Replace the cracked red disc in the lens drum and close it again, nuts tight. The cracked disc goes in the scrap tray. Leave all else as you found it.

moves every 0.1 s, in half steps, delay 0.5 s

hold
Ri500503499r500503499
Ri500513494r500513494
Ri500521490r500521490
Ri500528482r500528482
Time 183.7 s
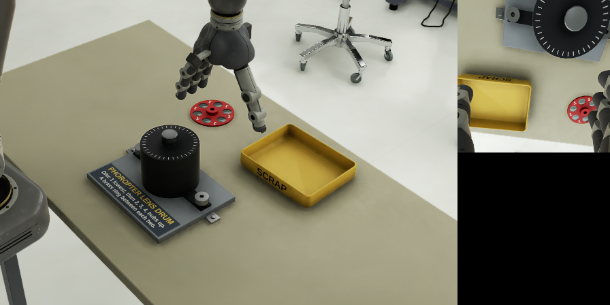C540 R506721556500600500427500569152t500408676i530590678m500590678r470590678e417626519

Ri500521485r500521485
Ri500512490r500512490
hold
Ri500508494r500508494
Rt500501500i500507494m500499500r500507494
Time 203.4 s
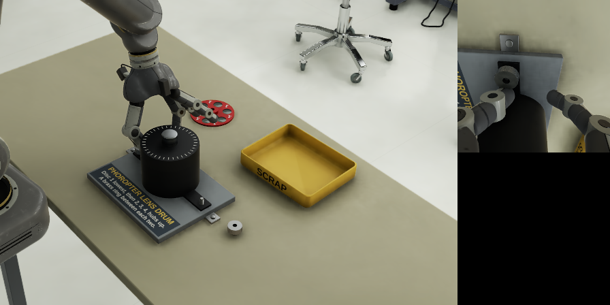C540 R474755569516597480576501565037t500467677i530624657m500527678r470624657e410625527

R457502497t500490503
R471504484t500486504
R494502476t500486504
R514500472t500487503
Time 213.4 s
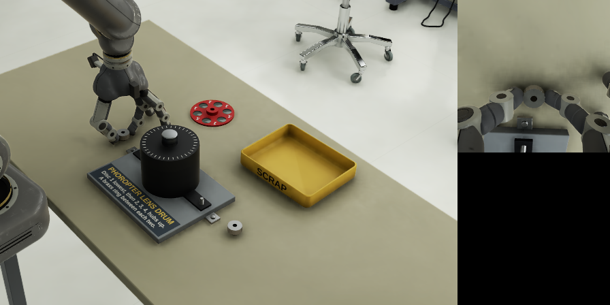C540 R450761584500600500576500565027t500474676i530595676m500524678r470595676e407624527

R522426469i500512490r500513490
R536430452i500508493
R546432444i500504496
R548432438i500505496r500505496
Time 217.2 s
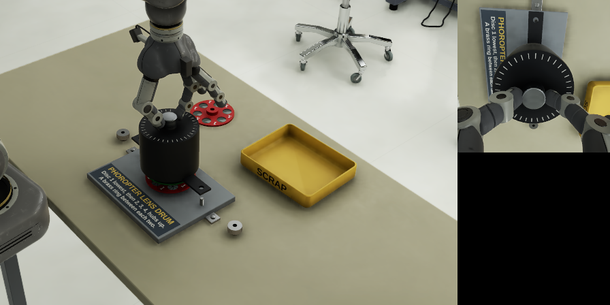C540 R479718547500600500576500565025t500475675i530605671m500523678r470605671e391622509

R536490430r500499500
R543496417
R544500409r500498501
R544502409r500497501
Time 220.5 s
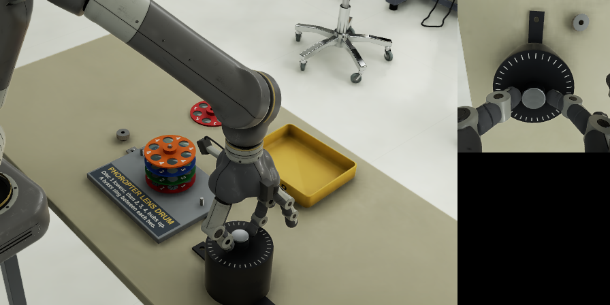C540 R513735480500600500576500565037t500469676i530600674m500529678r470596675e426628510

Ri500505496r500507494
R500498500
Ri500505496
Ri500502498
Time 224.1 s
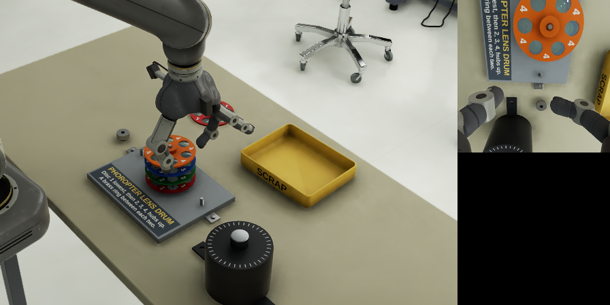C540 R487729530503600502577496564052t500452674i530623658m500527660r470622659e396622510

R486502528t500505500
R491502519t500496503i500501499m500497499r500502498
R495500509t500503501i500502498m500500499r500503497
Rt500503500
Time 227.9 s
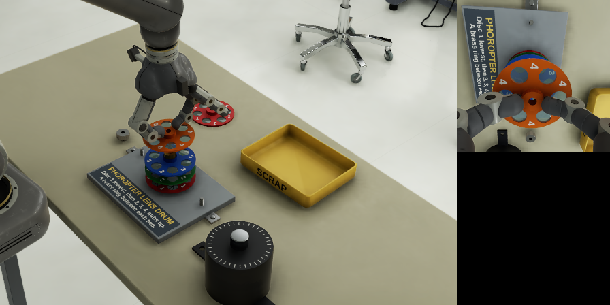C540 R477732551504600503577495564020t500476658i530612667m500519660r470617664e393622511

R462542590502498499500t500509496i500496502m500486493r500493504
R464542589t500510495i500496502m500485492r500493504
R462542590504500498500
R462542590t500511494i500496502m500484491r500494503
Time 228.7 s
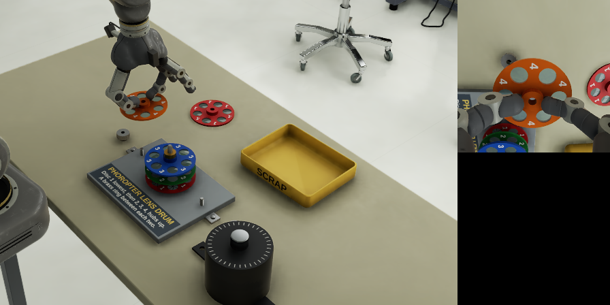C540 R460744591505600504576494564020t500476659i530603672m500519660r470603672e404623523

R495550513i500497501r500498501
R499534503
R502516499
R502504499502500499500
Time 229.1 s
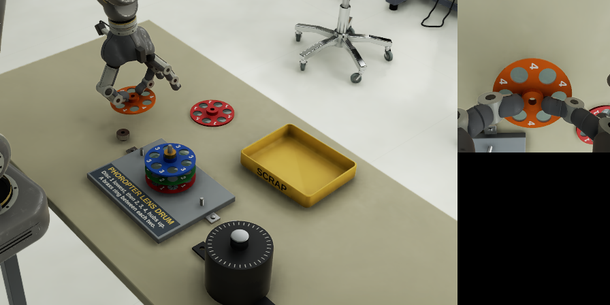C540 R453755607506600504576493564020t500476659i530598675m500519660r470597675e411627535

hold
hold
R500502500t500509495m500486492r500499501
R500504500t500503499m500495498r500499500
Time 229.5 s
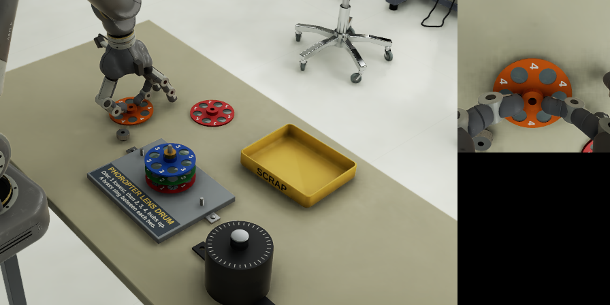C540 R453763609506600504576493564020t500476659i530595676m500519661r470596676e415629540

Rt500499500m500501500r500501500
Rt500497500m500502500r500501500
Rt500496500m500504499
R500498500t500496500i500505498m500505500r500505497
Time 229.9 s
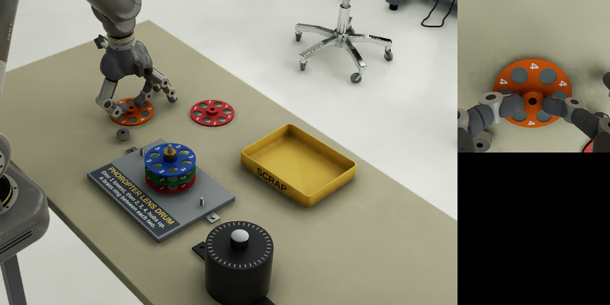C540 R453763609506600505576493564020t500477659i530595676m500519661r470596676e415629540

R500488500t500498500i500515492r500515491
R499474498i500517491m500502500r500520487
R502454495i500516490r500516490
R505440487i500514490r500513491
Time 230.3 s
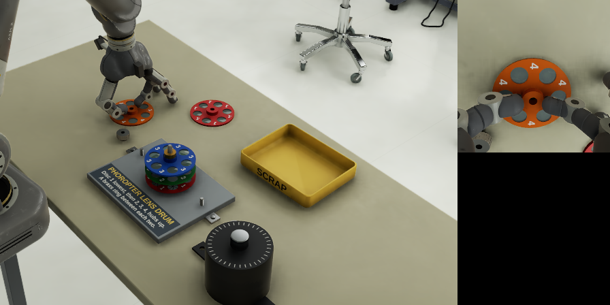C540 R453763609506600505576492564023t500475658i530595676m500521661r470597676e415629540

R516446465i500513490r500509494
R525458441r500508494
R532464423
R537466413498500501500i500502498
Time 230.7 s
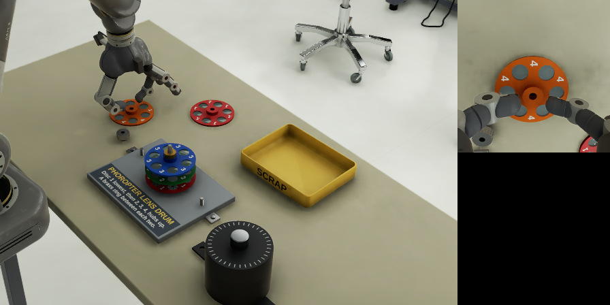C540 R453758609506600505576492564028t500473658i530611667m500524661r470614665e412627537

R540466409
R540468409i500501499
R538468410496500502500
R538466410
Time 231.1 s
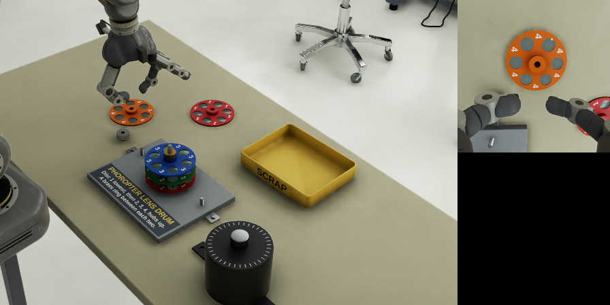C540 R458747597506600505576492564029t500473658i530623658m500524661r470624657e405624526

R540466409
R538468410
R537476413497500503500
R535486420
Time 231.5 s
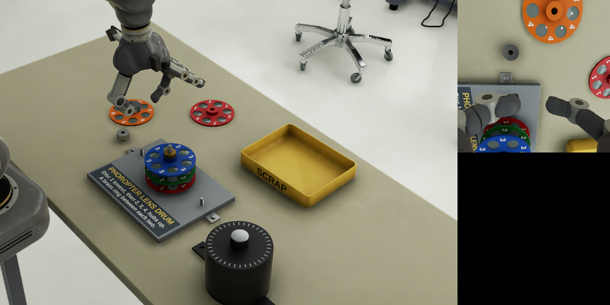C540 R466739577505600505576493564029t500473658i530624657m500524661r470624658e398622516

R527508441
R516530461
R507552482
R504566494
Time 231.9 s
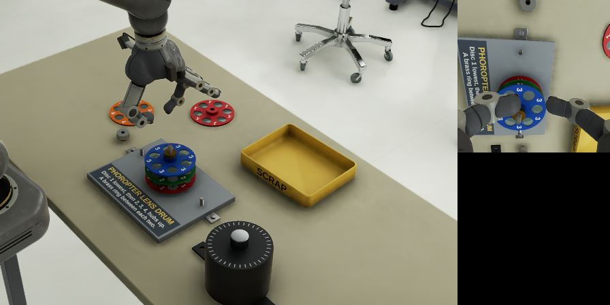C540 R475733556504600504576494565029t500473658i530625657m500524661r470624658e393622511

R502554499
R498534501
R498514501
hold
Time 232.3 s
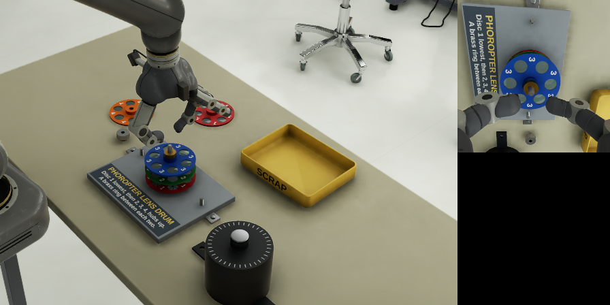C540 R479739547503600504576495565029t500473658i530625657m500524661r470624658e396622512

R500500500
hold
Rt500505500m500495500
R500502500
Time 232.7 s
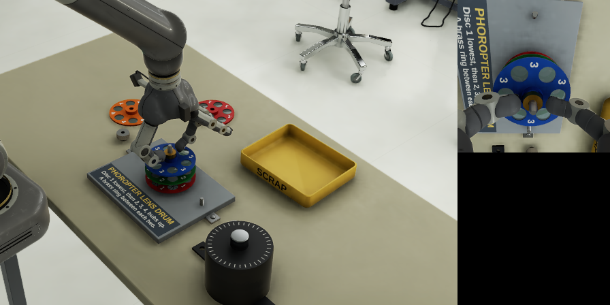C540 R479747547504600503576495565029t500473658i530625657m500524661r470624658e401622514

R500504500t500505500m500494500
Rt500504500m500494500
Rt500502498i500498502m500494497r500499500
Rt500506496i500494505m500488493r500496504
Rt500509494i500493506m500483489r500492506
Ri500492506m500484491r500492507
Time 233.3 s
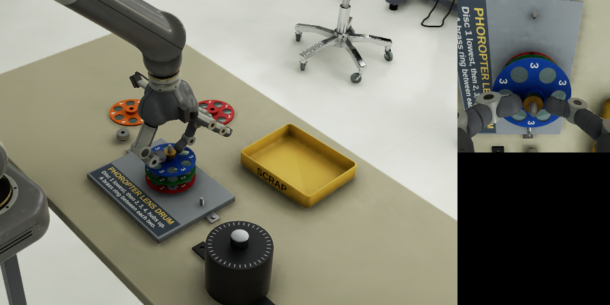C540 R479748547504600503576495565022t500476658i530625657m500521661r470624658e401622514

Rt500511495i500492506m500482491r500492506
R500498500i500492506r500492505
R500494500i500492505r500492505
R500482500i500492505r500492505
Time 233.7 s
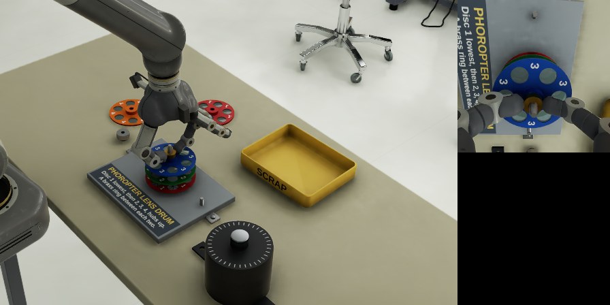C540 R479748547504600503576495565020t500476658i530622659m500520660r470620661e401622514

R500470500t500511494i500492505r500492505
R500450500i500492505r500492505
R499436503i500492505r500494503
R499442518i500491504
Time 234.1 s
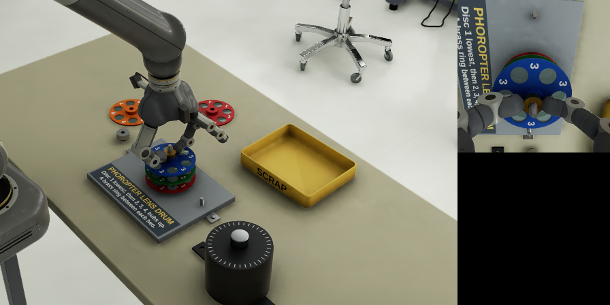C540 R479747547504600503576495565020t500476658i530613666m500519660r470610668e401622514

R499460539
R500482567500500500500i500495502r500498501
R501498589r500497501
R499510600
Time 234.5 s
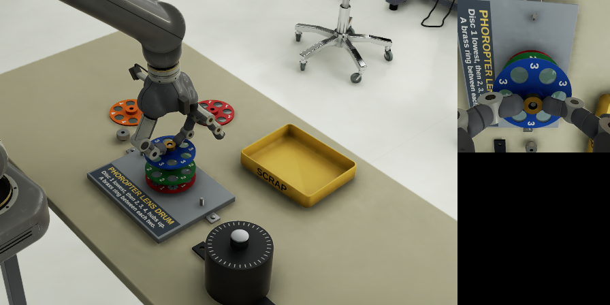C540 R479739547504600503576495565020t500476658i530603672m500519661r470601674e395622511

R498520603
R498526603502500499500
R498530603
R501532604
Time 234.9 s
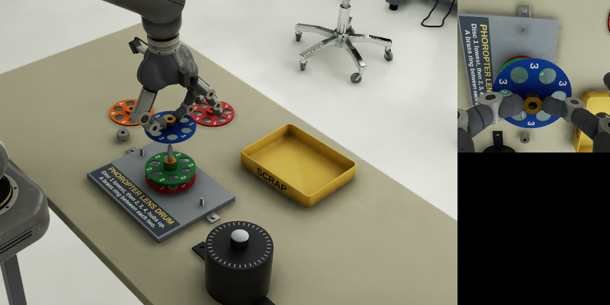C540 R479731558504600504576494565020t500476658i530595676m500519661r470598675e398622514

R501532604504500498500
R500532602
R497530601
R500530602e542530558
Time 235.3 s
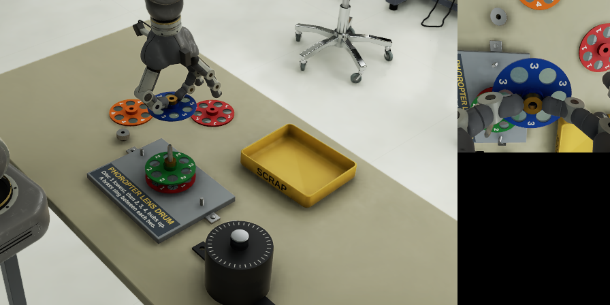C540 R479736581504600503576495564020t500476658i530595676m500519661r470595676e408624524

R500532602503500497500e540534559
R500532602
R499534598
R501548578
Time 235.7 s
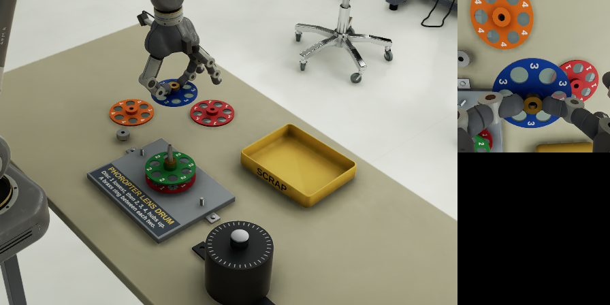C540 R478743604505600504576494564020t500476658i530595676m500519661r470595676e419629538

R503558553
R502548525
R502532506
R501514497
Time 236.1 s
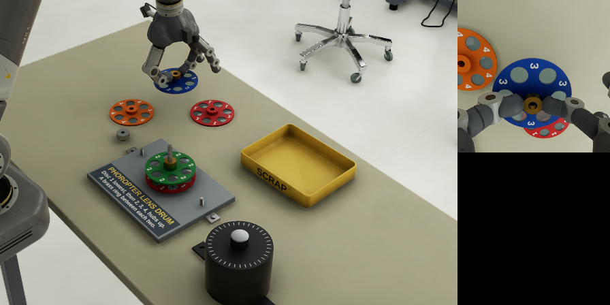C540 R478751627506600504576493564020t500476658i530595676m500519661r470595676e427638552

R502504499
hold
hold
R500502500t500509496m500486493r500499500
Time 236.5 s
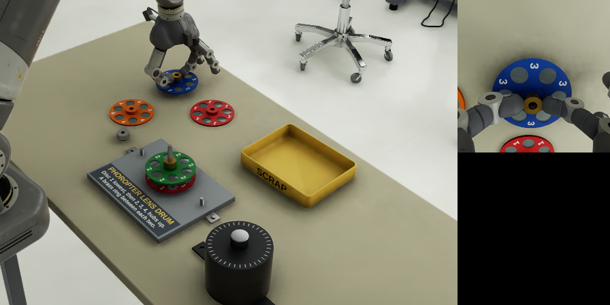C540 R478762637506600504576493564020t500476658i530595676m500519661r470595676e431645560

R500504500t500503499m500495498
Rt500499500m500501500r500501500
Rt500497500m500502500r500501500
Rt500496500m500504500
R500498500t500496500m500504500
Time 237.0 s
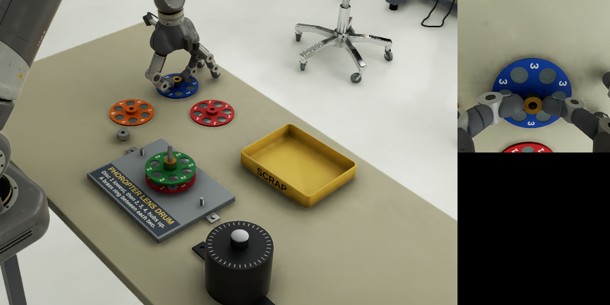C540 R478763637506600505576492564020t500476658i530595676m500519661r470595676e431645560

R500486500i500504498r500503498
R499472498t500499500i500515492m500502499r500516491
R499452494t500501500i500517491r500517490
R502440484i500516490r500516490
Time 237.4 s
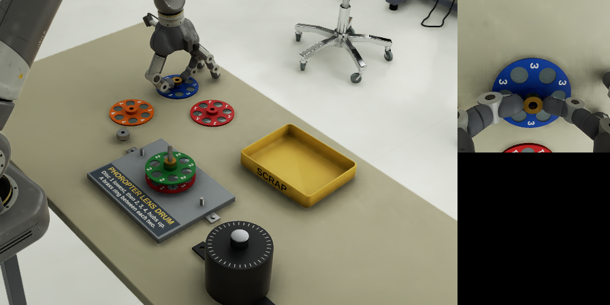C540 R478763637506600505576492564023t500475658i530595676m500521661r470596676e431645560

R502448458i500515490r500514490
R501464430i500513490r500511492
R501472410r500509493
R501472400i500505495r500505496
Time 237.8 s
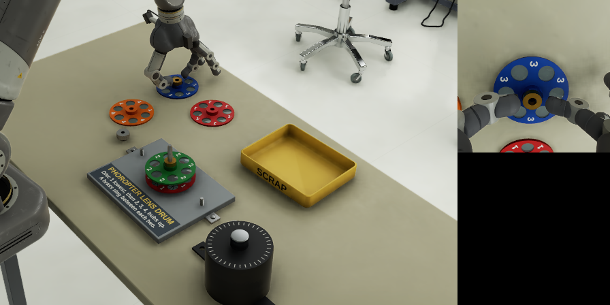C540 R478759637506600505576492564029t500472658i530602672m500524661r470604672e429643558

R501472395i500503497r500503497
R501472395497500503500
R501472395r500501499
R501472395
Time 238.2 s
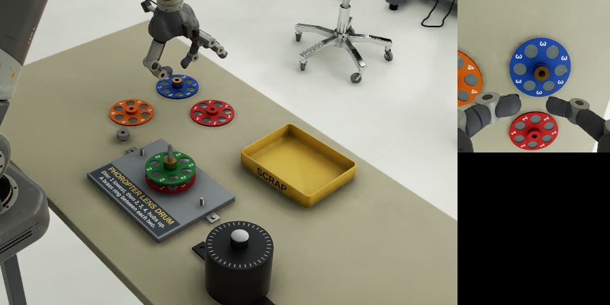C540 R478749626506600505576492564028t500473658i530620661m500525660r470620660e424634546

R501472395
R501472395
R502474397496500502500
R501474395
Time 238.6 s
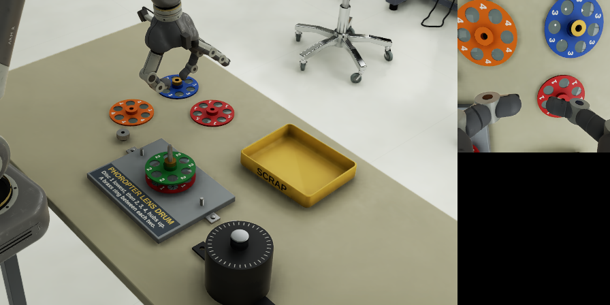C540 R479742602506600505576492564028t500473658i530624657m500525660r470624657e415627531

R503476394
R504482396
R502496408
R501510426497500503500
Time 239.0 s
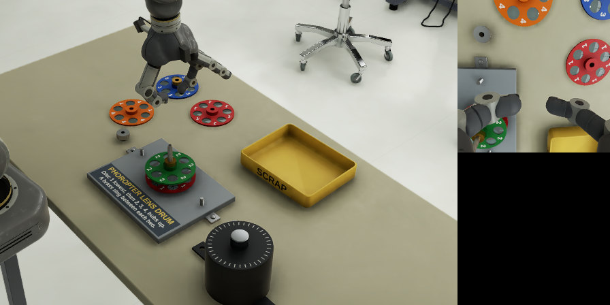C540 R479736579505600505576492564028t500473658i530624657m500525660r470625657e404623519

R502534454
R503558477
R501572491
R499574498
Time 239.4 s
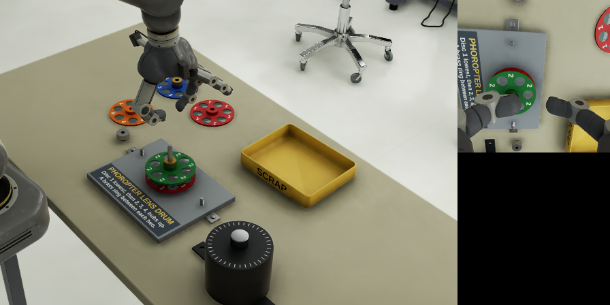C540 R479732556505600505576493564028t500473658i530624657m500525660r470625657e394622511

R501558502
R501536502
R500516500
hold
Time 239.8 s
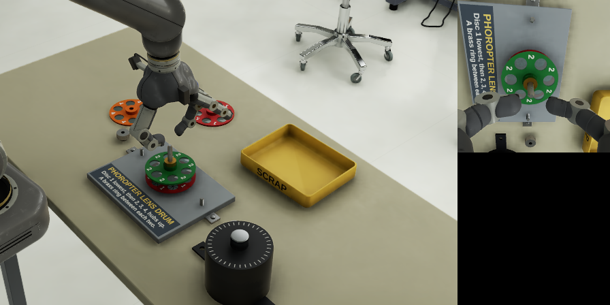C540 R479741547503600504576495564028t500473658i530624657m500525660r470625657e399622513

hold
R500502500t500504500m500496500
R500506500t500505500m500495500
Rm500495500
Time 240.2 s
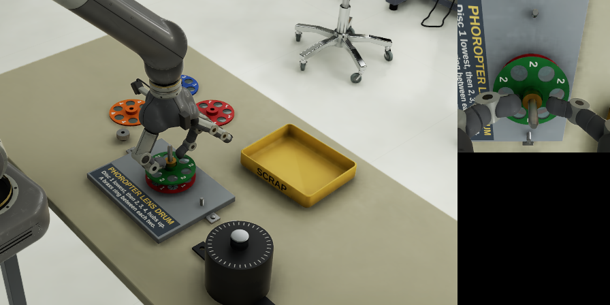C540 R479752547503600503576495564028t500473658i530624657m500525660r470625657e404623516

Rt500499500m500495500
R500500500t500500499m500497499
Rt500504497i500497503m500491495r500495505
Rt500509495i500495505m500486492r500493506
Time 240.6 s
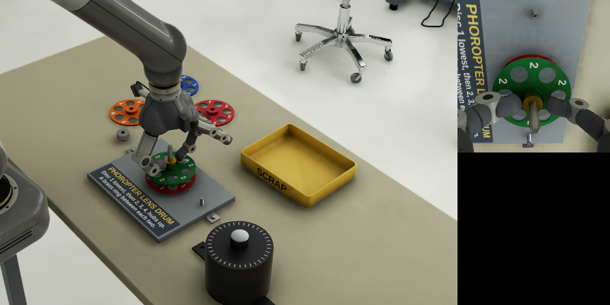C540 R479753547504600504576495565024t500475658i530624657m500522660r470625657e404623516

Rt500510495i500492506m500485492r500493506
R500496500t500511495i500492506m500483492r500491507
R500492500i500492506r500493505
R500482500i500492505r500495503
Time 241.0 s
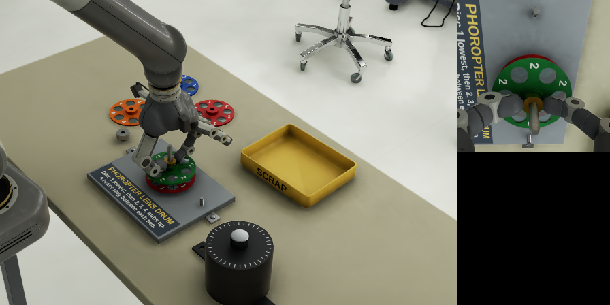C540 R479753547504600504576495564021t500476658i530624657m500520660r470624657e404623516

R500470500i500492505m500483491r500498501
R500450500i500492505
R500434500i500492505
R496428502i500493504
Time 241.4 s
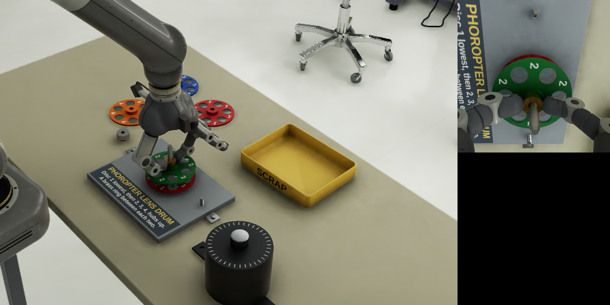C540 R479753547504600504576495564020t500476658i530615664m500519660r470610669e404623516

R493434509i500492504r500505497
R481456526i500493504
R467478545500500500500
R451494564i500495503
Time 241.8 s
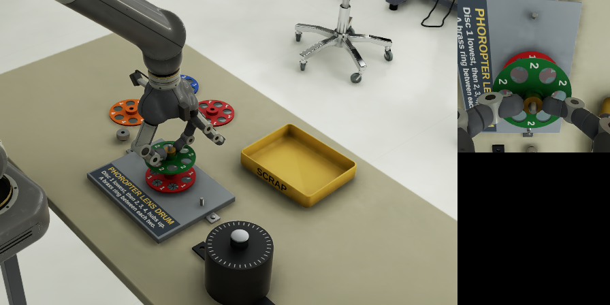C540 R479742547504600504576495565020t500476658i530606670m500519660r470603673e398622513

R441504580
R438514585
R438524583502500499500
R438528583
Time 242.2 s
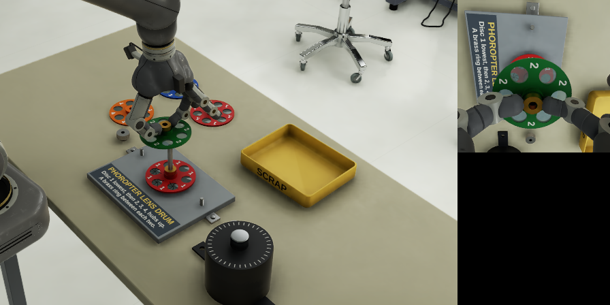C540 R475732552504600504576494564020t500476658i530598675m500519660r470607671e391622510

R438530583
R438530583
R438528583502500499500
R439528582
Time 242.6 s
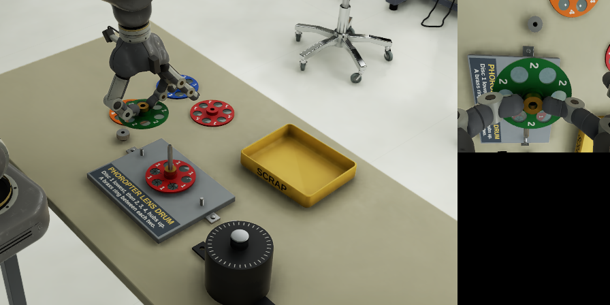C540 R461735570505600503576494564020t500476658i530595676m500519660r470608670e390622511

R439530582
R438530583
R438528583504500500500
R439528582
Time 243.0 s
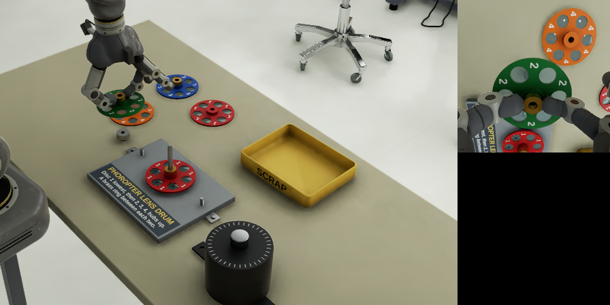C540 R447741589506600503576494564020t500476658i530595676m500519660r470608670e395622517

R442532577
R454546561
R468556542
R485548522
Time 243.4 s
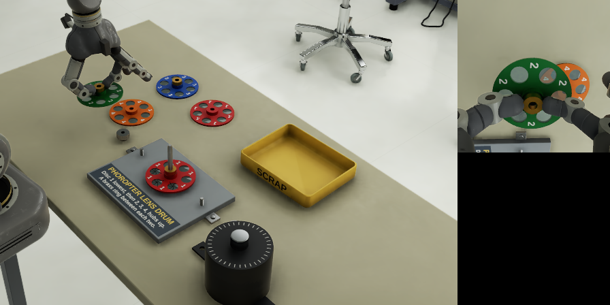C540 R433748608506600504577493564020t500476658i530595676m500519660r470608670e402624528

R496534506
R502516499
hold
hold
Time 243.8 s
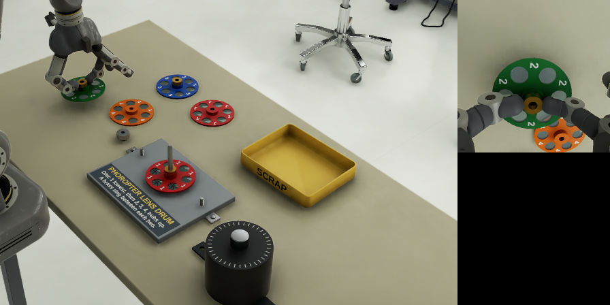C540 R422758622506600504577493564020t500476658i530595676m500519660r470608670e408628541

hold
hold
R500502500t500508496m500487493
R500504500t500503499m500495498
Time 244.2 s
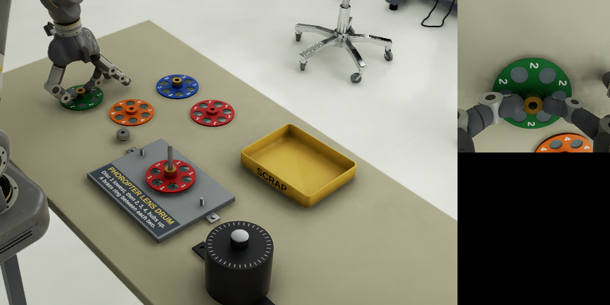C540 R422763623506600505577493564020t500476658i530595676m500519660r470608670e409629545

Rt500499500m500501500
Rt500497500m500502500
Rt500496500m500504500
Rt500496500
R499488498t500498500i500504498m500503500r500502499
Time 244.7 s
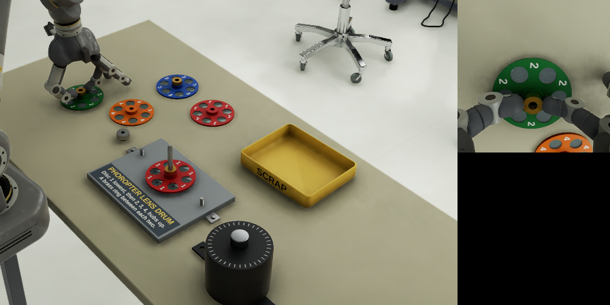C540 R422763623506600505576492564020t500476658i530595676m500519660r470608670e409630545

R501472497i500516491r500508494
R505454496t500501500i500517491r500511492
R509444490i500516490m500501499r500509493
R522450469i500516489
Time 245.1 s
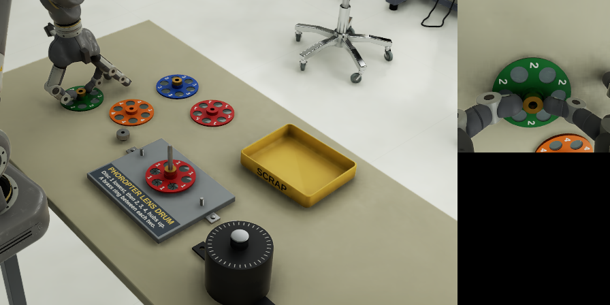C540 R422763623506600505576492564025t500474658i530595676m500522661r470608670e409630545

R536466448i500513490r500505496
R553474432498500501500i500510492r500506495
R560476422496500502500
R561476418i500503497r500505496
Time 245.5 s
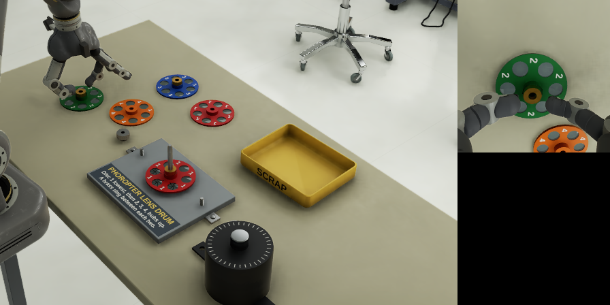C540 R423756622506600505576492564029t500473658i530609669m500524661r470613666e406627539

R561476418498500501500r500505496
R562476417496500502500r500505496
R563476419i500504496r500505496
R563476419496500502500
